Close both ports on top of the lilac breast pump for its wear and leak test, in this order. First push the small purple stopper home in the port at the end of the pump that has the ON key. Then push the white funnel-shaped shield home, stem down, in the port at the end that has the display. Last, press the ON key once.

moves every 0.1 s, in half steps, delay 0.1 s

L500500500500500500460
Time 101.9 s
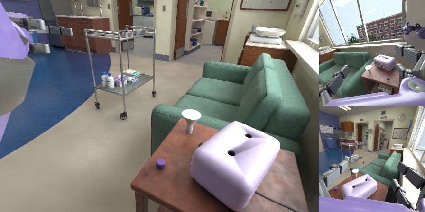C530 R590520293497507600599515502128e561572177 L433521376600507501501498400128e353558305

L504506498500500502460
L510514496500500504460
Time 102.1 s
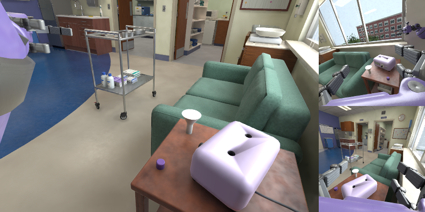C530 R590520293497507600599515502128e561572177 L433521376600508501501498400128e353558305

L522528495500500508500
L534544491502502512460
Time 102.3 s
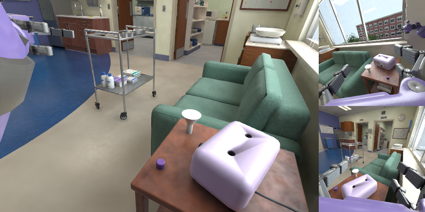C530 R590519293497507600599515502128e561572177 L436524376599510501502498400112e353558304

L546560488501502518460
L555574484501502522464
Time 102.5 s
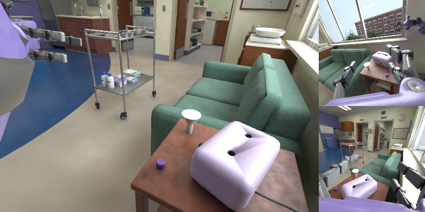C530 R590520293497507600599515502128e561572177 L441530375599517500501499400088e353558304

L559580482501502524500
L561580482501502524500
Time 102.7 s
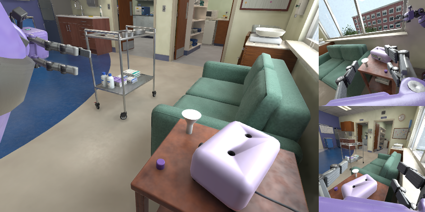C530 R590520293497507600599515502128e561572177 L447539373597525500500499400069e353557304

L563582482501504526500
L561582482503504526500
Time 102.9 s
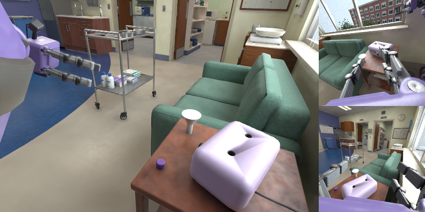C530 R590520293497507600599515502128e561572177 L454548371594534498498499400056e352556306

L561582482503502526500
L561580482501502526500
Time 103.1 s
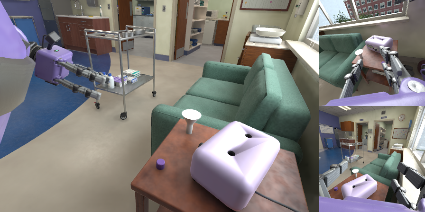C530 R590520293497507600599515502128e561572177 L461557369590543498497500400056e352554309

L561578482501502528500
L563578480503504532500
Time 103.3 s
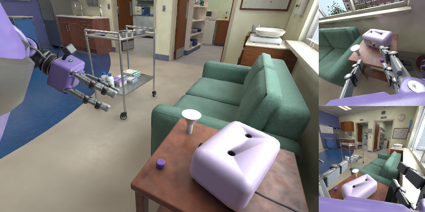C530 R590520293497507600599515502128e561572177 L468566367585552497496500400056e352550316

L563578476503504530500
L565574474503502526500
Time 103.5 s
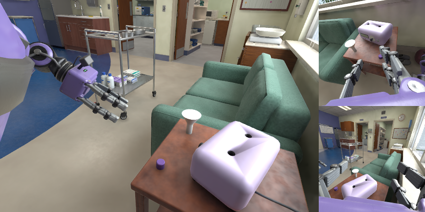C530 R590520293497507600599515502128e561572177 L475575365579561496494500400056e354545325

L565572474501500522500
L567570472501502520500
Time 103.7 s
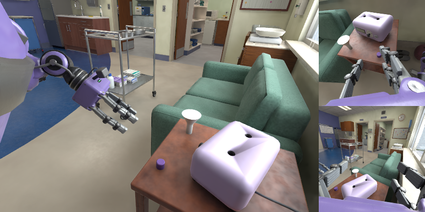C530 R590520293497507600599515502128e561572177 L482583362573568496494500400056e358543335

L565566470501502520500
L561562470501502520500
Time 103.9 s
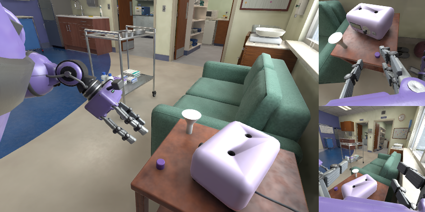C530 R590520293497507600599515502128e561572177 L490591358568573495493500400056e365543345

L553552474501502518500
L545540480501502514500
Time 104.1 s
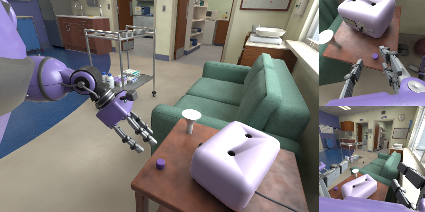C530 R590520293497507600599515502128e561572177 L496597355563578495492500400056e373546352

L533526485502500510500
L518516491500500508500
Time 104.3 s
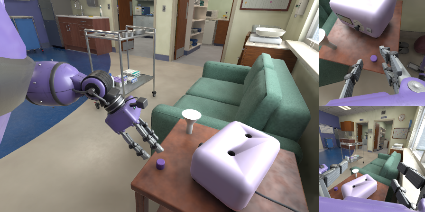C530 R590520293497507600599515502128e561572177 L500600354560580495492500400056e379551355

L508508496
L504504498
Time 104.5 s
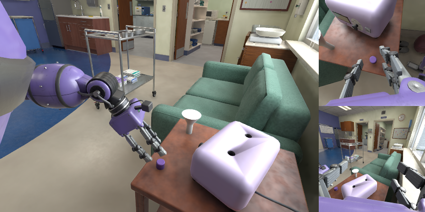C530 R590520293497507600599515502128e561572177 L501601353558581495492500400056e381552356

hold
hold
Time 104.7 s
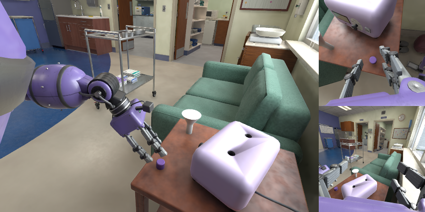C530 R590520293497507600599515502128e561572177 L501601353558581495492500400056e381552356

L500502500
L504508500
L508518498
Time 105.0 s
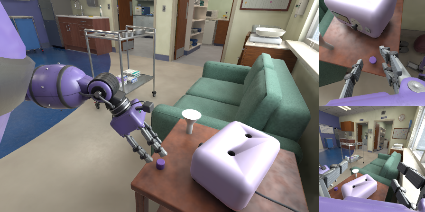C530 R590520293497507600599515502128e561572177 L501602353558581495492500400056e381553356

L514532499
L518544499
